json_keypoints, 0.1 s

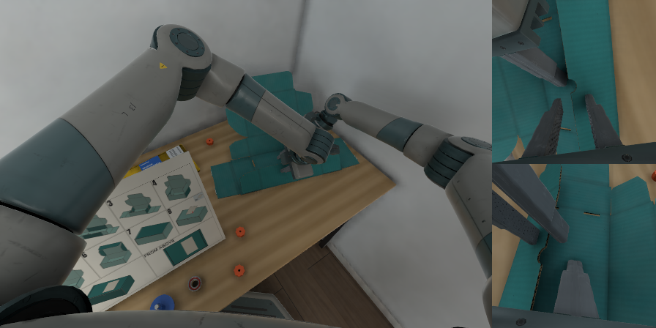R 658 -97 819, -20 55 -81, 93 37 2, 0. L 602 -82 860, 45 17 -88, -82 -31 -48, 36. Base. Head 5 53. Camera 126 5 1479, 60 5 -80, 9 -100 0
{"right": {"points": [682.5, -162.6, 916.9, 649.1, -100.7, 819.2, 667.7, -93.4, 819.5]}, "left": {"points": [548.1, -102.5, 964.8, 578.8, -90.6, 846.0, 624.9, -73.1, 873.0]}, "base": [0.0, 0.0, 0.000], "head": [0.089, 0.927]}

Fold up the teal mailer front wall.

{"right": {"points": [679.1, -161.7, 903.8, 644.2, -101.7, 805.4, 662.8, -94.4, 805.3]}, "left": {"points": [546.8, -102.9, 982.2, 558.5, -98.1, 859.6, 608.3, -79.2, 878.0]}, "base": [0.1, 0.0, 0.000]}
